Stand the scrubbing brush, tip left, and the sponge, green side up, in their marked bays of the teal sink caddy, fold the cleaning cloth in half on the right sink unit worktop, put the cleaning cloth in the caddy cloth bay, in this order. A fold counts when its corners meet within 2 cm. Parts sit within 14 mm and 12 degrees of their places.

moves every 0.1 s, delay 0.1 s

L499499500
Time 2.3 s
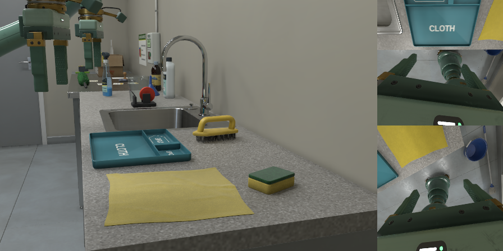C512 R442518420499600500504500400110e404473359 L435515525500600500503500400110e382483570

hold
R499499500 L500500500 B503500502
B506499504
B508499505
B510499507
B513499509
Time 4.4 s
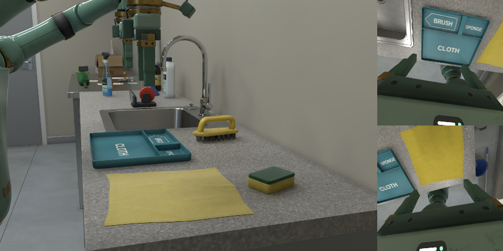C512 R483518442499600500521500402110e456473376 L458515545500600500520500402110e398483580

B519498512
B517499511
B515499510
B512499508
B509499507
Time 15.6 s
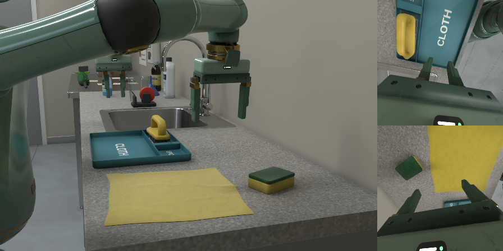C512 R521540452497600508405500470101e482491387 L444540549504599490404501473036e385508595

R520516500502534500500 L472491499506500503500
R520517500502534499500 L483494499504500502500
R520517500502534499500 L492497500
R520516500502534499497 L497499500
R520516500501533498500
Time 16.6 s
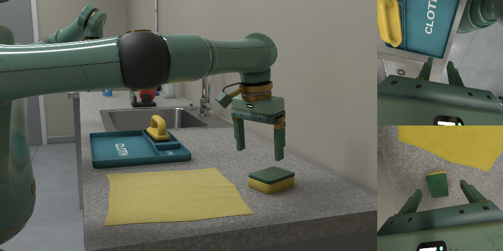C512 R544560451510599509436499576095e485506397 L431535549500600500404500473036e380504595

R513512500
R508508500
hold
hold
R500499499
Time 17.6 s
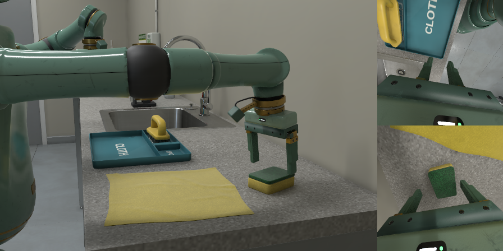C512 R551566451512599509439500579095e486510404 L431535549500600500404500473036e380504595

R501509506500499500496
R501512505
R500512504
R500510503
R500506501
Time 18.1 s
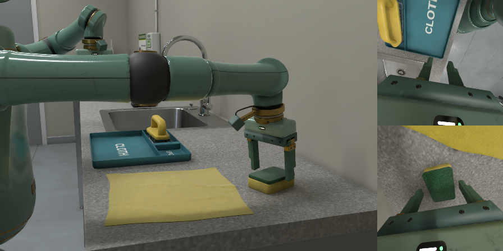C512 R551572454512599509438500578088e486513408 L431536549500600500404500473036e380504595

R500503500
R499500499500500499497
R499499499
R500499499500500500470
hold
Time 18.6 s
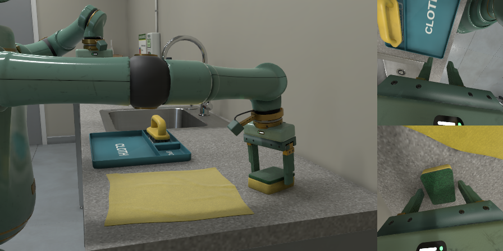C512 R551574454513599509438501578085e486514407 L431535549500600500404500473036e380504595

hold
hold
hold
hold
R499497500500500500497
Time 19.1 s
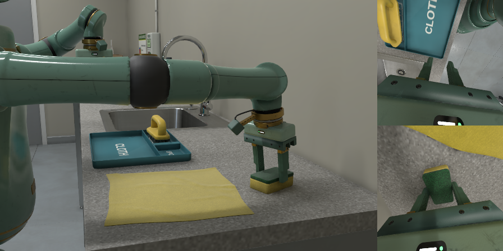C512 R551574454512599509438501578056e486514408 L431535549500600500404500473036e380504595

R499492501
R497485502501501500500
R494480505501504500497
R489481510500511500500
R483483516500518501500
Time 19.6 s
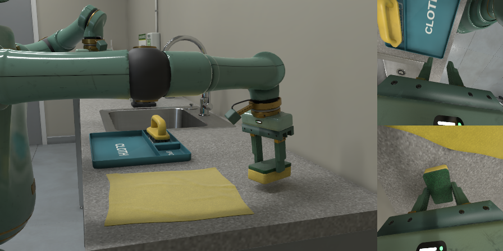C512 R550567456513599509442500581053e486511406 L431535548500600500404500473036e380504595

R476489522501524501497
R471494527500530500500
R468497529500533500500
R467497530500534500497
R467497530501534500500e498501521
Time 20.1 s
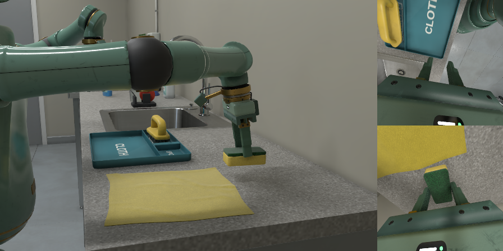C512 R535563470515599502490500600050e485507408 L431535549500600500404500473036e380504595

R467497530501534501500e496502524
R466498530501534501497e495501527
R466498530500534500500e493500529
R466497530500534500500
R466497530500534501497
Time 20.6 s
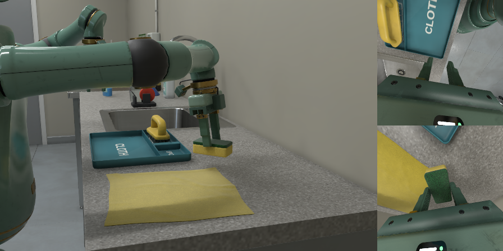C512 R517562486513599492553499585048e483507422 L431536549500600500404500473036e380504595

R466498530500534501500
R467498530500533500500
R468500529500529500500
R470503527501525500497
R474506523501518500500
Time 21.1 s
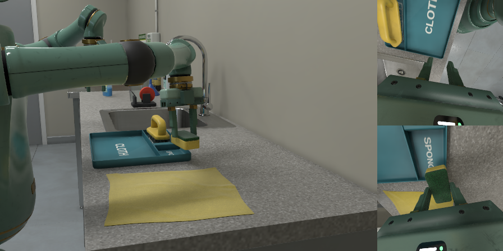C512 R499561503506599486592500540046e475508440 L431535549500600500404500473036e380504595

R480507518500510500500
R487507511500504500500
R493505506500501500497
R497502503501500500500
hold
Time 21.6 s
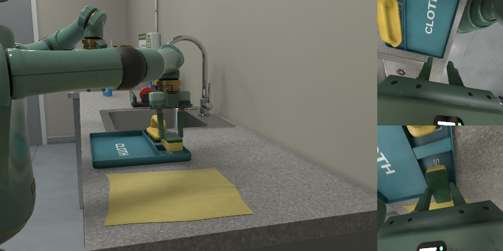C512 R491565510504599486596500527044e470511448 L431535549500600500404500473036e380504595

hold
R499501501500500500500
R499502504
R498505506499500500497
R498509506
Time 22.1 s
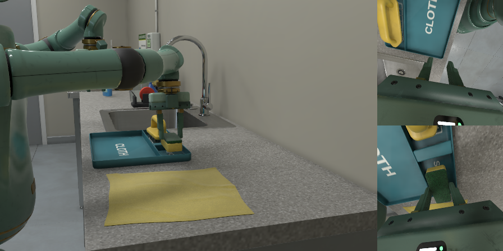C512 R491565512504599486596500527043e469511449 L431535549500600500404500473036e380504595

R499513505
R500514502
R499511501
R499507500
hold
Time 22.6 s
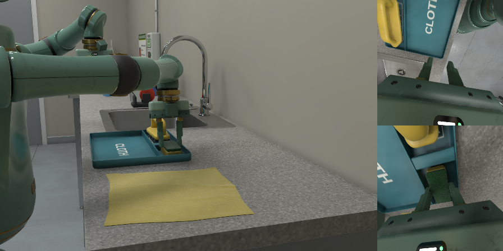C512 R491572513504599485596500526042e466515453 L431535549500600500404500473036e380504595

hold
hold
R500501499500500500514
R500501499500500500524
R500500499
R500497500500500500510
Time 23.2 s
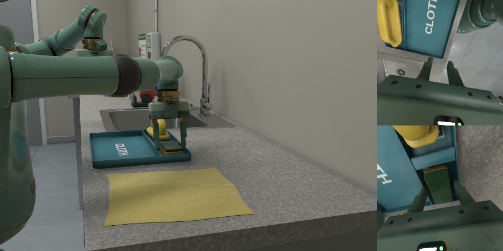C512 R491572513504599485596500526066e466515452 L431536549500600500404500473036e380504595

R499496500
R499496500
R500494499
R500491499 L500500499
R500488495501500500500 L502501496
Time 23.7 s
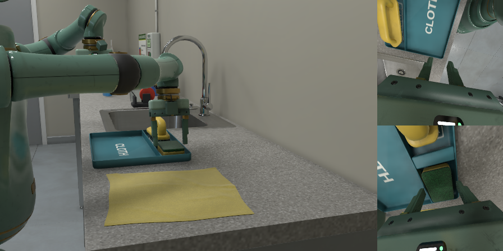C512 R491570513504599485596500526076e466514452 L431536549500600500404500473036e379504595

R500485488501500500495 L506503491
R502486477501501500500 L513506482500501500500
R503490467501501500495 L519508475
R503494458502501501500e527504451 L524510468500502500500
R503497453502501502494 L527512464
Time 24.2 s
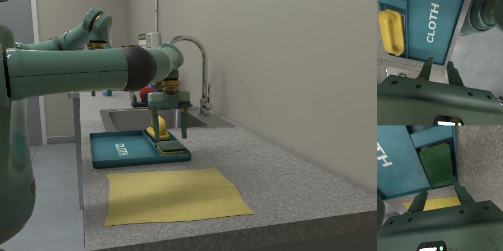C512 R492564502504599487597499526066e475510440 L438539540500600500403500474036e389504594

R504499450502502501500 L528513463500501500500
R504499450502502501495 L528514463499502500500
R503499450502501502500 L528514463
R503499450502501502495 L528513463500501499500
R503499450502502501500 L529513462500502499500
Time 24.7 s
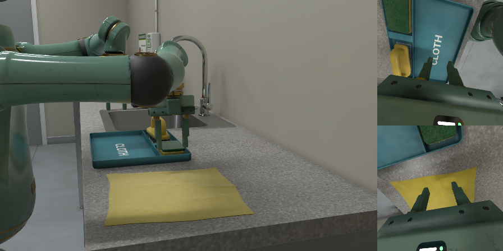C512 R494563475502600493597499523050e485513410 L453546520499600500403499477036e416505584

R503499450501502501495 L529513462
R503499450501502501500 L528514463499502499500e534513469
R504499450502502501495 L528514464e532515466
R504499450502501501500 L528513463500501499500e529514465
R503499450502501501496 L528513463500502499500
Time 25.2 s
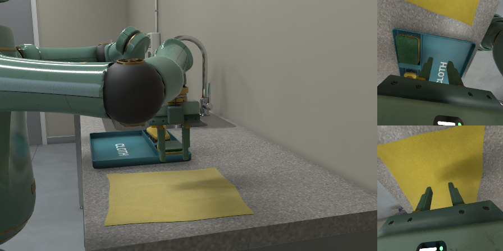C512 R496562448502600497598499520040e483515381 L468554499499600500402499480036e436510566

R503501452501502501500 L527515465
R503504456501501501500 L526516467
R503510462501501501500 L522519471499501499500
R502516468 L519521476
R501518475 L515521482500501499500
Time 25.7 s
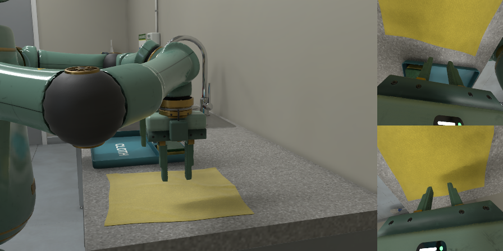C512 R498565424500600500598500518036e473517358 L482563481499600500402499482036e448517547

R501518482500500500497 L511520487
R501514488500500500497 L507515491
R500509493 L504509495
R499504497 L502504498
hold
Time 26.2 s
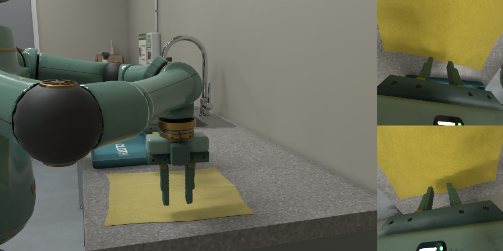C512 R498573417500600500598500518033e468520351 L486572475499600500401499483036e450523538

hold
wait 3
R501501499 L500501499
R501504498 L501503498
R502507496 L503507496
R502509495 L504510496e500511492
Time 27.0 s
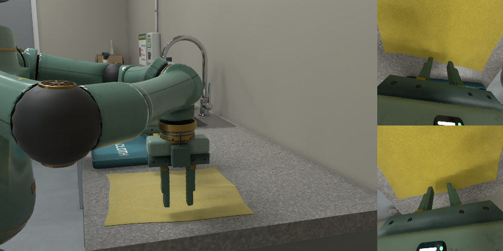C512 R498574416500600500598500518033e467520351 L487572475500600500401500483036e450524537

R502511496 L503511497
R501512498 L501511497
R500509499 L500509499
R500505500500501500490 L500506500500500500487
R500506500
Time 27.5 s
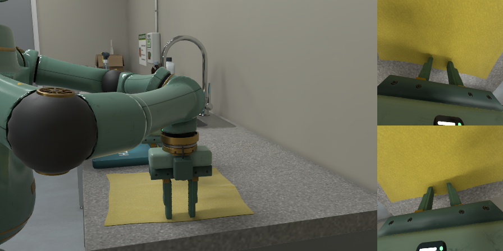C512 R500579415500600500598500518033e466522350 L488578473500600500401500483036e449529535

R500507500500500500490 L500504500500500500490
R500507500500499500490
R500507499500500500493 L500504500500500501494
R500507499500500500493 L500504500500500501494
hold
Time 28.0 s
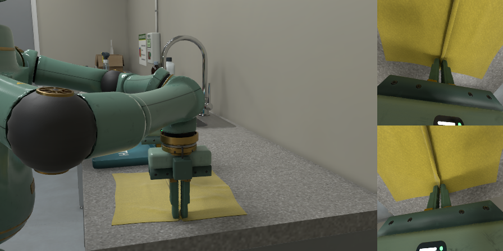C512 R499579415500600500599500517006e466522350 L488578473500600500401500483007e449529534

hold
R501503500 L500500500
R501497500 L501494500
R504486500501500500495 L504483501
R506473501 L507473502
R511465502 L511466502
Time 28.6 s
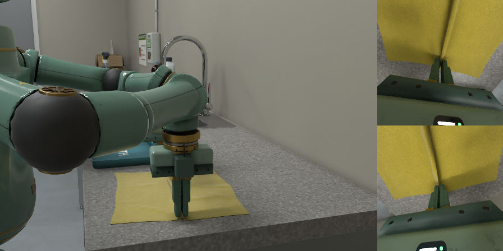C512 R500576415500600500598500517002e467521350 L489575473499600500401499483006e450527535

R516462503 L516462503500500500490
R519461503 L519460503
R519460504 L519460504
R518460504 L518461504
R517463503 L517463504
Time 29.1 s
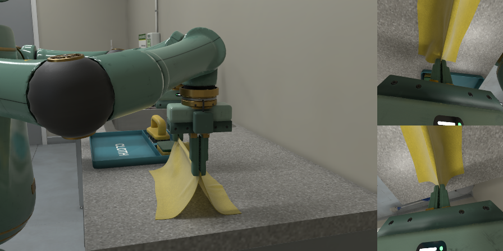C512 R509556416499600501598500517002e471512355 L498555474499600500401499483002e452512530

R513472502 L514471502
R508482501 L509482501
R500493500 L501493500
R492502499 L492502499
R479509496 L479509497
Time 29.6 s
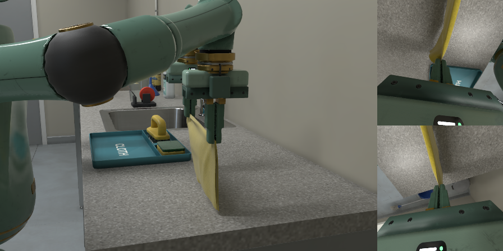C512 R515543417500600501598500517002e474505359 L504542475499600500401499483002e453503524

R468515494 L468514494e498512521
R461520493 L461519493
R459522493 L459522492
R460524494 L460525493
R463526494 L463526493
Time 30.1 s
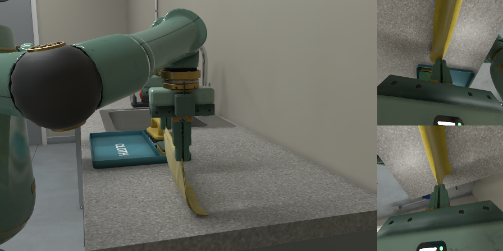C512 R498552414501600501598499517002e467511350 L487550473501600500401501483002e451509535

R467528494 L467527494
R471528495 L471528495
R475528496 L474528495
R477527496 L476527496e497523503
R481524497 L481524497
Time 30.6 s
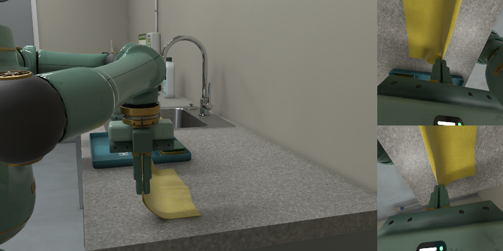C512 R481567412500600500599500517002e459518342 L470565470500600500401500483002e450517540

R484520497 L485521497
R488517498 L488518497
R491515498 L490515498
R493510499 L492510499
R495506500500500500510 L495506500500500500510
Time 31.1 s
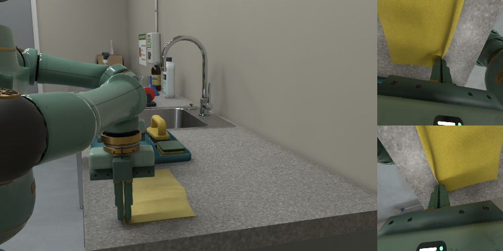C512 R474578410500600500599500517002e455521340 L463577468499600500401499483002e449526540

R497504500500500500506 L498505500500500500506
R499504499500500501510 L499503500500500501514
R500502499 L500499500
R500501500500500501521 L501497500500500500512
R500499500 L501496500
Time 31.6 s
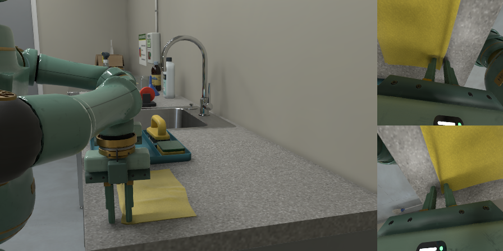C512 R472579410500600500599500517019e455521339 L461578468499600500401499483019e448527540

R500496500 L500494500500500500503
R499489500 L498487499
R498482500 L497482499
R497483500 L497483499
R498487500500500500503 L498487500
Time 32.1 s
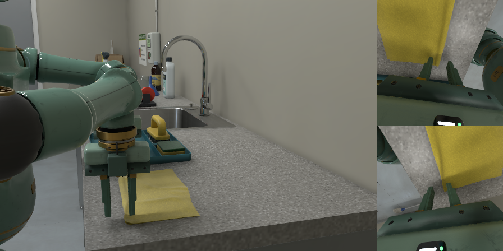C512 R472574410500600500599500517032e455520339 L461573468499600500401500483034e449522540

R499493500 L499492500
hold
hold
hold
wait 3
R505503500500499497500 L502504500500499497500
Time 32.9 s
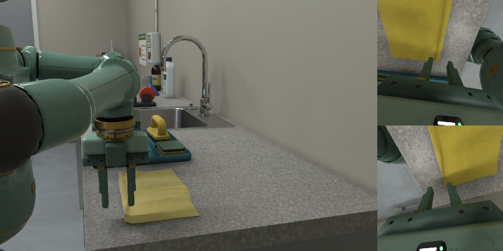C512 R471571410500600500599500517035e455519339 L460569468499600500401499483034e450519540

R510507501501497493503 L504508501501498493504
R511509502502496492500 L505510501502497492500
R510509502502497493500 L504509500502497493500e500508498
R506510501501498495500 L502510500501498495500
R502511500e499500499 L500511500500499498500
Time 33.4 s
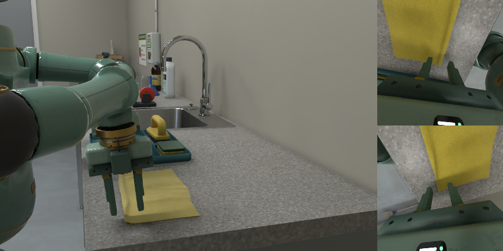C512 R476575410510599503597490522038e454520338 L462573468510600503403510479038e449522540

R500510500 L499510501
R500508500 L499508500
R499505500 L500505500
R500506500500500500488 L500503500500500500487
R502507501 L502503501
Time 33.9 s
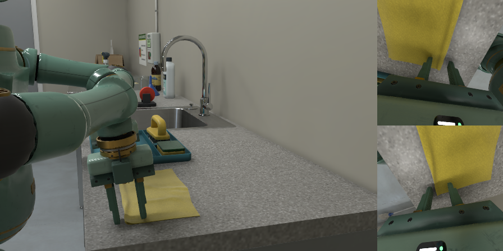C512 R477578410512599503597488522037e454520338 L462578468511599502403512478038e449526540

R504507501500500500477 L505503501500500500482
R510507502 L506504501
R509507502501500498493 L508503502500500500494
R511507503501500498492 L509503502500500499493
R510506502 L507503502500500500500
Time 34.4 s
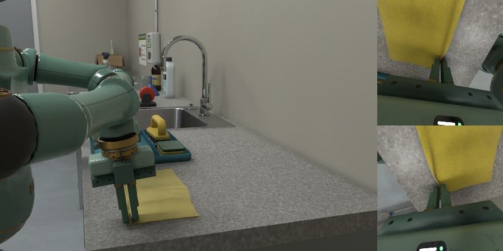C512 R477579411511599503597489523007e455521339 L464578469511599502403512479006e449526540

hold
L503503501
hold
R504506501
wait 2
R505504501500501501500 L503500501500500502500
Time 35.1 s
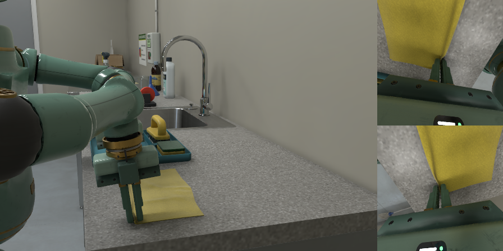C512 R479579411511599503597489523007e455521339 L465578469512599502403512479004e449527540

R508500502500501503500 L505496502499500504500
R510491503499500505500 L509488502499500506495
R512481503498500506500 L512479502499500507500
R515470503499500505495 L515469503499500506500
R518463504499500504500 L518463505499499504500
